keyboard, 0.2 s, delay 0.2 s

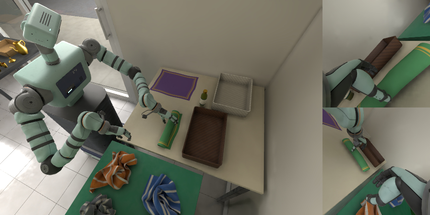R -238 706 354, 14 99 -3, 98 -14 -17, 31, tips 13 17 104, 17 61 106, 3 61 105. L 1 784 482, 26 96 -11, -89 29 36, 64, tips 13 -2 106, 18 -78 105, 4 -79 105. Base. Camera 838, -5 79 61, 100 7 0

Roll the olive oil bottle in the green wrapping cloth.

L> d1 f8 thumb 0 -3 0
